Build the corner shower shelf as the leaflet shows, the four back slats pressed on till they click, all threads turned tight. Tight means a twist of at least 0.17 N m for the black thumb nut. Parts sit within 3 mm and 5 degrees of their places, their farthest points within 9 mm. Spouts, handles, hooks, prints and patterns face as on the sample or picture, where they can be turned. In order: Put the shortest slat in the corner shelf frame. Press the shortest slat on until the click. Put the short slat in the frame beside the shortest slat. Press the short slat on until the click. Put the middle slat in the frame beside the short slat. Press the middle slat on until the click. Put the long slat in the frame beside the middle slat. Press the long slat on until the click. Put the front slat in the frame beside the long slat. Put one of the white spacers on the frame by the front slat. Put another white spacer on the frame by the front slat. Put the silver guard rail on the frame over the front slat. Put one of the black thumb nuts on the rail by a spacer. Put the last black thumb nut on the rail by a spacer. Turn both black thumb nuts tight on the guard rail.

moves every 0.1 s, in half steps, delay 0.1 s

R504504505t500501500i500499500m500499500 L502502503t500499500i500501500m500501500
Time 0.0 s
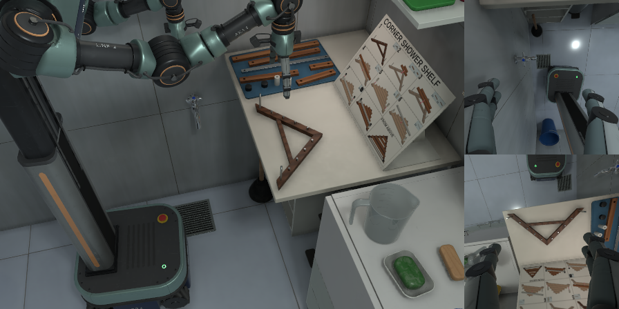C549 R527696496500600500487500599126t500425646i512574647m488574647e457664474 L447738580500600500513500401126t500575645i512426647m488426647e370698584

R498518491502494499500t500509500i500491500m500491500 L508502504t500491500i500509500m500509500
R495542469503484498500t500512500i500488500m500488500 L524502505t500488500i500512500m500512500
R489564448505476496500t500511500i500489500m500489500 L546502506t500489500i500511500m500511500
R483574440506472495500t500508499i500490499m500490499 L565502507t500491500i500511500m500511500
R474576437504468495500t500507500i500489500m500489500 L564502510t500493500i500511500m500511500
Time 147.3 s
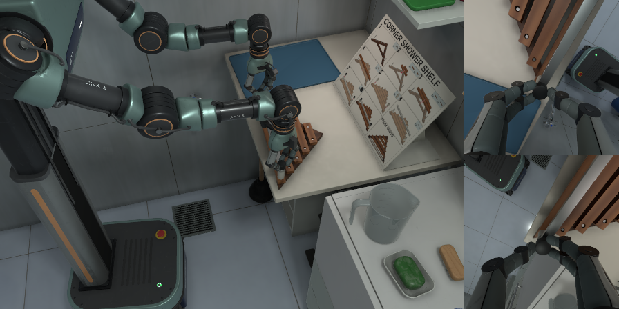C549 R526748460500600500584500554015t500484644i512515646m488517646e449675441 L514747540500600500407500462016t500517645i512484646m488484646e434685537

R497496500500610500500 L498498501500612500500
R497496500500612500500 L497498502500614500500
R497496500500612500500 L498498501500612500500
R497496500500612500500 L498498501500612500500
R497496500500610500500 L498498501500610500500
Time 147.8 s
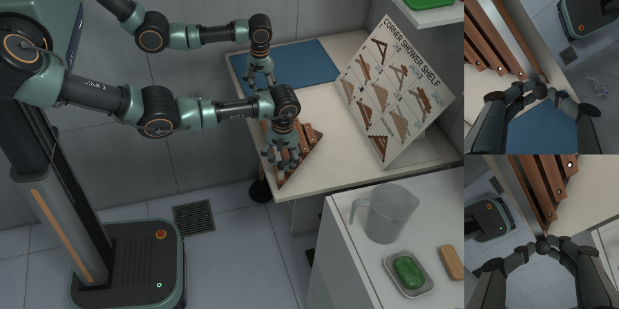C549 R526748461500600500591500459015t500483644i512515646m488516646e449675441 L514747540499600500418500558016t500517645i512484646m488484646e434685537

R497496500500612500500 L498498501500612500500
R498496501500614500500 L497498500500614500500
R500496500500612500500 L497498500500612500500
R499496498500612500500 L499498498500612500500
R497496500500610500500 L499498498500612500500t500487494m500509497
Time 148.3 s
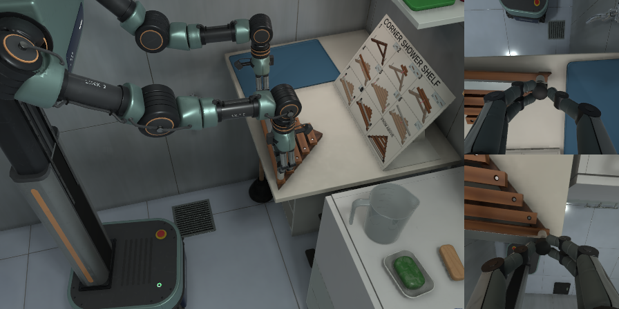C549 R526748461500600500513500401015t500483644i512515646m488516646e450674441 L514747540499600500506500600016t500516645i512484646m488484646e435685537

R497496500499612498500 L499498498500612500500
R499496498499612498500 L499498498500612500500
R499496498502610499500 L499498498499610498500
R499496498502604499500 L496498498499604498500
R497496500500568500500 L497498500500568500500
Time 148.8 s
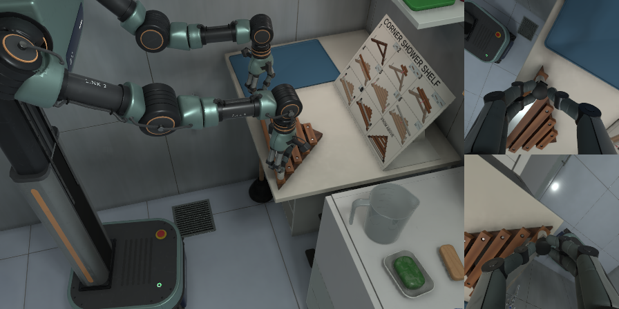C549 R527748460500600500423500436015t500483644i512515646m488517646e450674441 L515748540500600500588500548016t500516645i512484646m488484646e434685537

L497498500
L497498500500504500500
hold
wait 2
Rt500506498i500496499m500494498 L497498500500498500500t500493498i500505499m500505499
R494496499500496500500t500499500i500499500m500499500 L497496500500496500500t500499500i500501500m500501500
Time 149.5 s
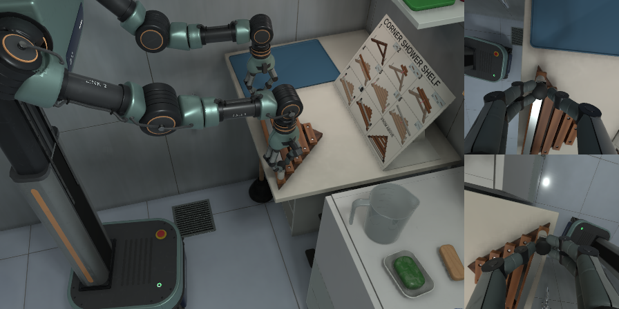C549 R527748460500600500412499452015t500483644i512515646m488517646e451673441 L515748540500600500596500530016t500516645i512484646m488484646e435685537

R494494499500490500500t500498500i500501500m500502500 L497496500500490500500t500502500i500499500m500499500
R496494501500478500500t500498500i500503500m500503500 L497496500502478499500t500503500i500497500m500497500
R496494501502444499500t500497500i500504500m500504500 L496496501502444499500t500504500i500496500m500496500
R496494501502410499500i500504500m500504500 L496494501500410500500t500503500i500496500
R494494499500392500500 L496496501500392500500t500503500i500497500m500497500
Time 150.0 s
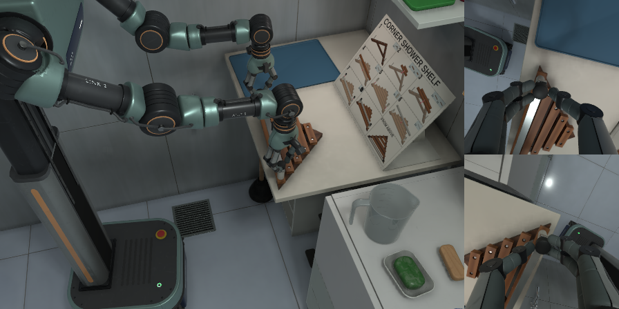C549 R527747461500600500430500429023t500480645i512519646m488520647e450674441 L515747540500600501583500556023t500521645i512480647m488480646e434685537

R494496499499388498500i500503500m500502500 L498496501500388500500t500502500i500498500
R494498499500388500500t500498500m500502500 L497498500500390500500t500502500i500498500m500498500
R494500499500390500500i500502500 L496498501500390500500t500502500
R496496498500392500500t500498501 L494498499500390500500
R493498498500390500500i500501500 L494498499500390500500
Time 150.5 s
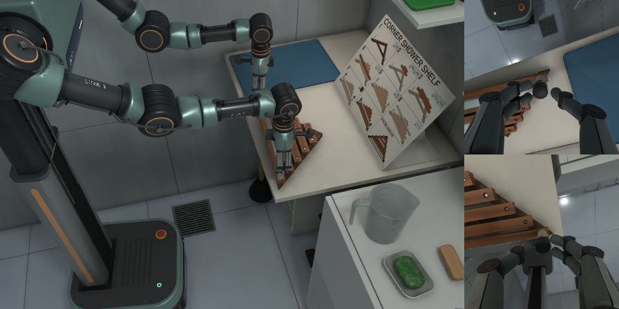C549 R526747461500600500524500403028t500477645i512522646m488523647e449675441 L514747540499600500496500600030t500524645i512477647m488477646e434685537

R494498499500390500500 L496496498502392499500
R496498498500392500500t500499500 L497496500502392499500
R496496498500390500500 L496496498500390500500
R496496495500388500500 L496498498500388500500
R495498496500388500500 L498498497500388500500
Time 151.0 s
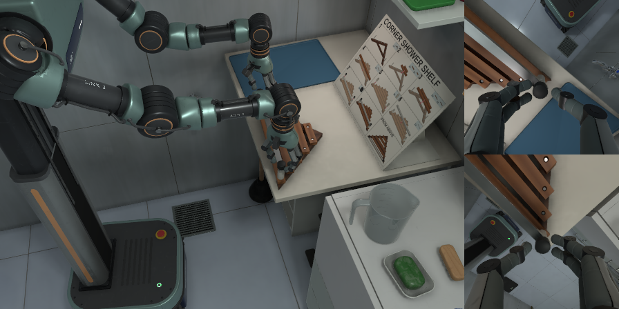C549 R526747461500600500594500467030t500475646i512523646m488523647e449675441 L514747540499600500414499551030t500524645i512477647m488477646e434685537

R498498497500388500500 L498498497500388500500
R498498497500390500500 L498498497499390498500
R498496497500390500500 L498498497502390499500
R498496497500388500500 L499498498500388500500
R499496498500390500500 L499496498500390500500
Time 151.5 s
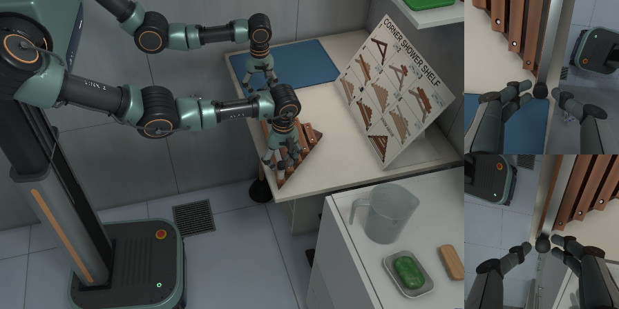C549 R526747460500600500578500563031t500475645i512523646m488523647e449675441 L514747540500600500411500454030t500524645i512477647m488477646e434685537

R499498498500390500500 L497496500500390500500
R499498498500388500500 L499498498500388500500
R499498498500388500500 L499498498500388500500
R497496500500390500500 L500498500502388499500
R497498500500390500500 L500496500502388499500
